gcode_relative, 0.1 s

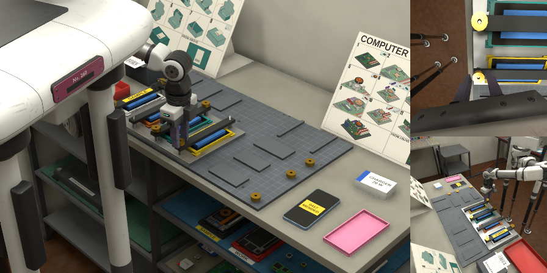R 538 -54 920, 0 0 -100, 100 -4 0, 33. Base. Camera -774 -891 1929, 73 42 -54, 49 -87 -2

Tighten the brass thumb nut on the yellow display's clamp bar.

G91 G1 X0.0 Y0.0 Z0.0 A0.0 B0.0 C0.0 S12.8
